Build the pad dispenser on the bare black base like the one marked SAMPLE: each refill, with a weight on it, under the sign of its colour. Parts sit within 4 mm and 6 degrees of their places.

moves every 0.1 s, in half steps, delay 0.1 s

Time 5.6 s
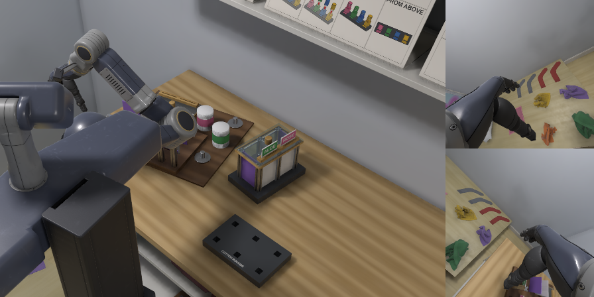C541 R397747579500600500415500553096t515488623i521606624m504601625r487604622l472604603e474747551 L312739519500600500585500447096t515512623i521394624m504394625r487393622l472396602e380742476

Rm502459456r503449447l507439468
Ri498500500m502482469r502476456l505461455
Rr501496479l501489465
Rm500499493l500501483
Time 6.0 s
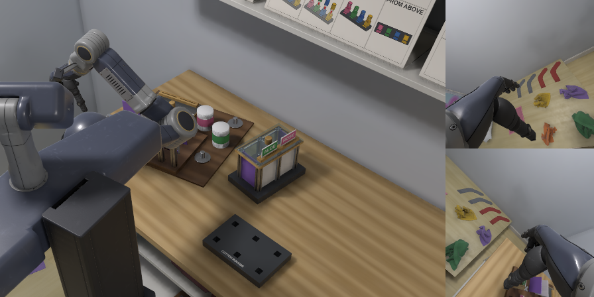C541 R397747579500600500415500553071t515488623i516605624m506544580r490539572l479538570e474747551 L312739519500600500585500447096t515512623i521394624m504394625r487393622l472396602e380742476

Rt500501500i500499500r500501495
R510498500t500509501i500491501r500501496l501500497
R525496506502502500500
R548504514502504499500t500508501i500492501
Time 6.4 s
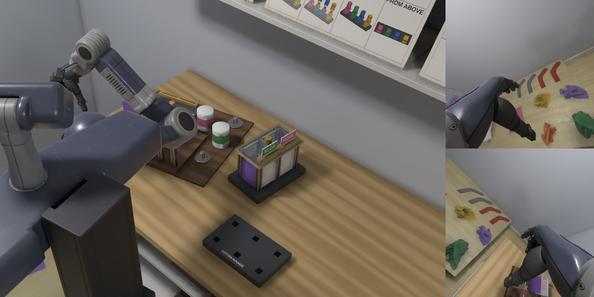C541 R398747579500600500415500553063t515493624i516599625m506544575r490540567l479539560e474748550 L312739519500600500585500447096t515512623i521394624m504394625r487393622l472396602e380742476

R570516524503506497500t500503501
R591528533505508497500t500508501i500491501m500500498r500500499l500500499
R601538539505510497500t500501500i500499500m500500499
R605542542505512495500t500506501i500494501e514550450
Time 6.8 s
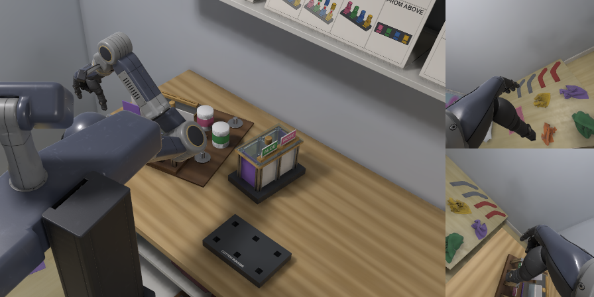C541 R415751586502600503418500557051t515501625i516591626m506544574r490540566l479539559e481753543 L312739519500600500585500447096t515512623i521394624m504394625r487393622l472396602e380742476

R604542544508512494500t500499499i500503499m500500501e488562464
R602544544508512494500l500500501e472566472
R602546546508514494500e466558481
R602546546508514494500i499502500e459550490
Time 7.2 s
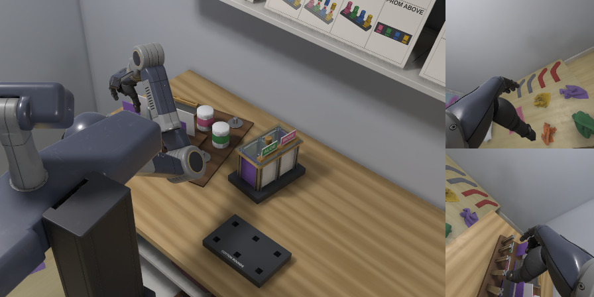C541 R437761597505600507424500565052t515501624i516592625m506544574r490540566l479539559e480765534 L312739519500600500585500447096t515512623i521394624m504394625r487393622l472396602e380742476

R602546544506514493500e455542499
R603546542506514491500e462530503
R603546542506514491500e466522506
R605546542508514492500e471514509
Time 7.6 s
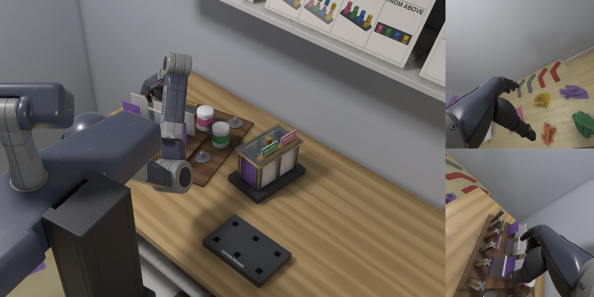C541 R460772607511599510431500572053t515501624i515594625m506544574r490540566l479539560e471774532 L312739519500600500585500447096t515512623i521394624m504394625r487393622l472396602e380742476

R604550538508514492500e477506511
R605550534506514493500e483500512
R603552532506512493500e487494517
R598552528506510493500e489492520
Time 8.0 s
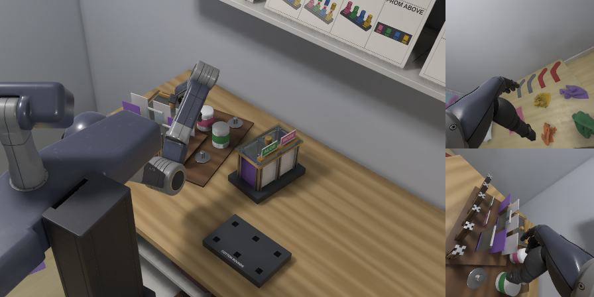C541 R483783615516598512439500579053t515501624i515594625m506544574r490540566l479539560e467776534 L312739519500600500585500447096t515512623i521394624m504394625r487393622l472396602e380742476

R589550524506510493500e498488518
R572544518
R553536511503504495500
R533526506503504497500
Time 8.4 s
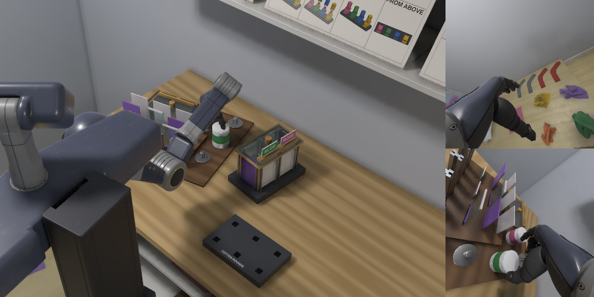C541 R501795620520597514443500582053t515501624i515594625m506544574r490540566l479539560e467774537 L312739519500600500585500447096t515512623i521394624m504394625r487393622l472396602e380742476

R518520502
R508510502
hold
R499498498
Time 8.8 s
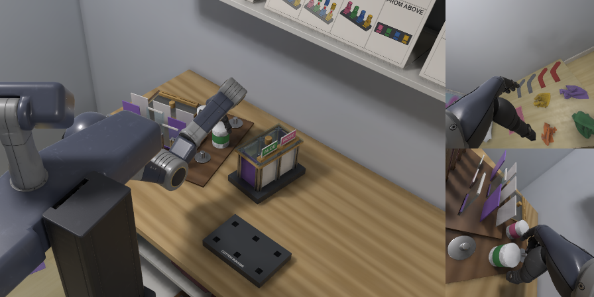C541 R505799621521597514444500583053t515501624i515594625m506544574r490540566l479539560e468773537 L312739519500600500585500447096t515512623i521394624m504394625r487393622l472396602e380742476

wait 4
R501496496
hold
R501496496
hold
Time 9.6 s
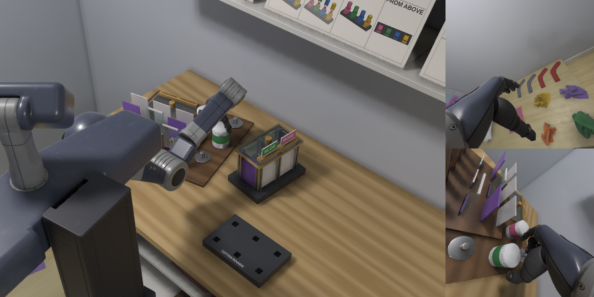C541 R505799621521597514444500583053t515501624i515594625m506544574r490540566l479539560e468773537 L312739519500600500585500447096t515512623i521394624m504394625r487393622l472396602e380742476

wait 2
Re482498514
Re469496527
Re466494531
Re466490529
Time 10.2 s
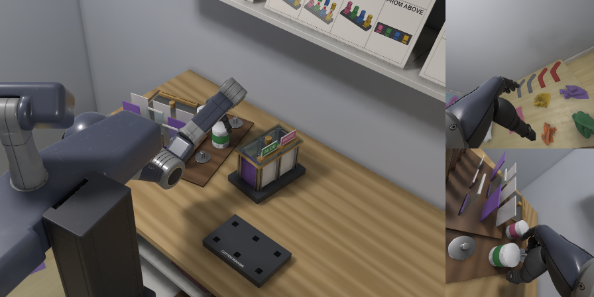C541 R505799621521597514444500583053t515501624i515594625m506544574r490540566l479539560e464773540 L312739518500600500585500447096t515512623i521394624m504394625r487393622l472396602e380742476

Re468486531
Re468484531
Re468482529
Re470478530
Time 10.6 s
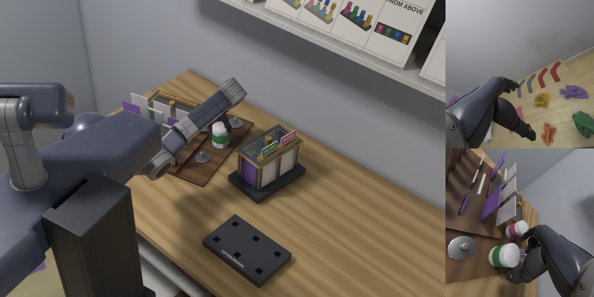C541 R505799621521597515444500583053t515501624i515594625m506544574r490540566l479539560e457771546 L312739519500600500585500447096t515512623i521394624m504394625r487393622l472396602e380742476

Re472474530
Re472474528
Re474470529
Re477468527
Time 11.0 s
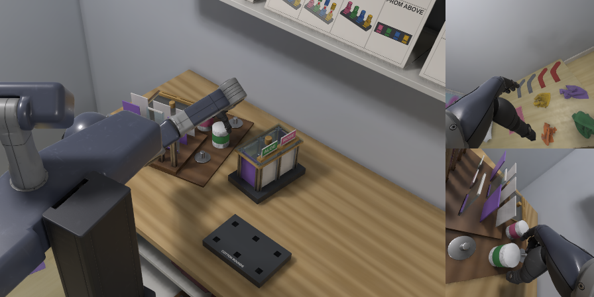C541 R504799621521597514444500583053t515501624i515594625m506544574r490540566l479539560e451766552 L312739519500600500585500447096t515512623i521394624m504394625r487393622l472396602e380742476

Re477464525
Re479460526
Re482460524
Re488472516
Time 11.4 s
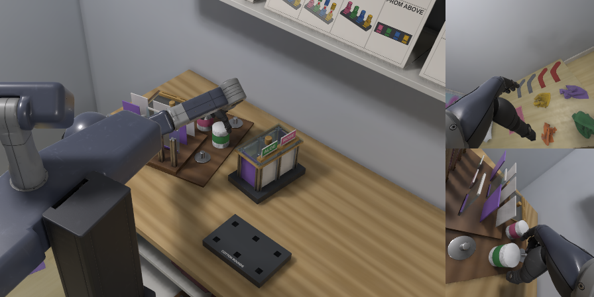C541 R505799621521597514444500583053t515501624i515594625m506544574r490540566l479539560e446758558 L312739519500600500585500447096t515512623i521394624m504394625r487393622l472396602e380742476

hold
hold
R503510497t500505500i501496500
R503524497t500507500i501495500
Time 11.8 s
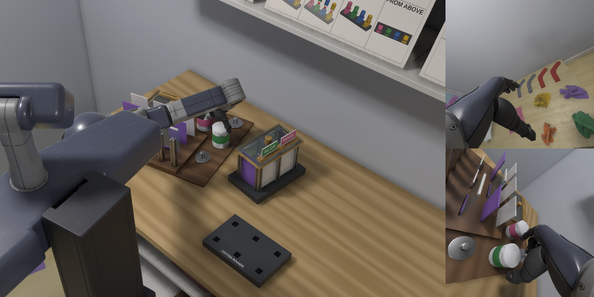C541 R504799621521597514444500583053t515501624i515594625m506544574r490540566l479539560e444754560 L312739519500600500585500447096t515512623i521394624m504394625r487393622l472396602e380742476

R500532498i500495500
R500530498t500506500i500494500
R501520496t500506500i500494500
R501508496i500495500
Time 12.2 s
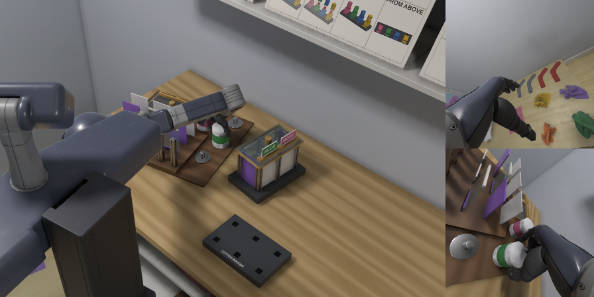C541 R505805621521597514444500583043t515508624i515588625m506544574r490540566l479539560e445757559 L312739519500600500585500447096t515512623i521394624m504394625r487393622l472396602e380742476

Rt500505500i500495500
Ri500495500
Rt500504500i500495500
Rt500502500i500496500m500500499l500500499
Rt500507500i500493500m500500497r500500498l500500498
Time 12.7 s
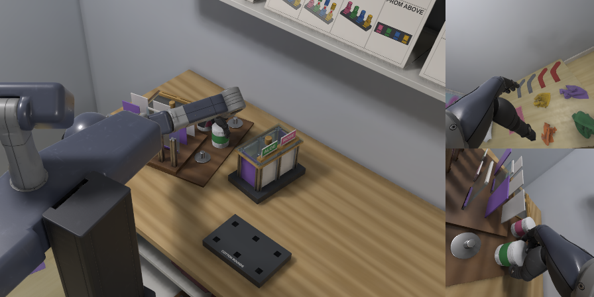C541 R505806621521597514444500583035t515513624i515581625m506544574r490540566l479539560e445758559 L312739519500600500585500447096t515512623i521394624m504394625r487393622l472396602e380742476

Rt501511499i501489499r500500497l501500497
Rm500500497r500500497
Rt501513499i501488499m501500497r500500497l501501497
R499496498500502500500m501500497r500500497
R499484494m500500497l500500498
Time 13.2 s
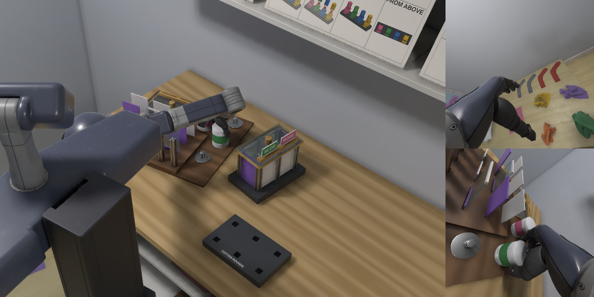C541 R505806621521597514444500583033t515514624i515580625m506544570r490540562l479539557e445758559 L312739519500600500585500447096t515512623i521394624m504394625r487393622l472396602e380742476

R499470485502504500500m500500497r500500497l500500498
R497462460502508499500e472500503
R494464431500514500500m500500497r500501497l500501498e459510500
R494470406500522500500e454522493
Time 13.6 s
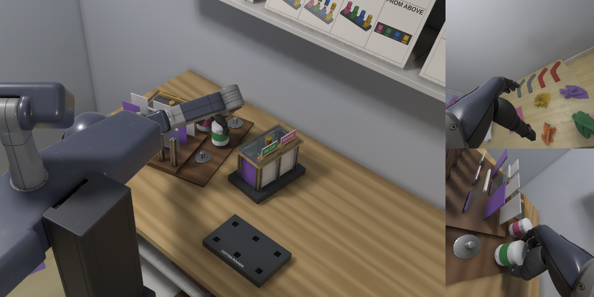C541 R505801617522596514447500585033t515514624i515580626m506544567r490540559l479540554e442757559 L312739519500600500585500447096t515512623i521394624m504394625r487393622l472396602e380742476

R496478392500528500500e455526489
R500484385500532502500m500501498r500501499l500501498e460526486
R505488382498536501500e471524485
R509492381498538501500e477522484
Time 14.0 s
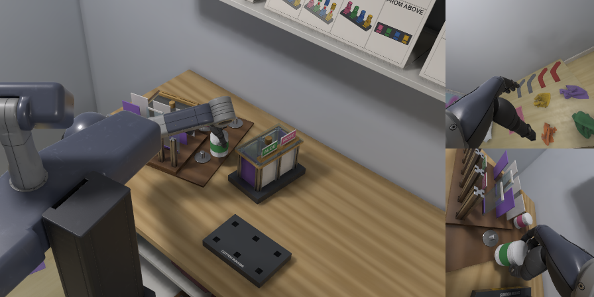C541 R504796595525596510465499594033t515514625i515580626m506544564r490541557l478541552e432763557 L312739518500600500585500447096t515512623i521394624m504394625r487393622l472396602e380742476

R513496382500538502500r499501499e487518486
R517496383500540502500e494516490
R521498384498542501500e502514492
R524500384498542500500e512512493
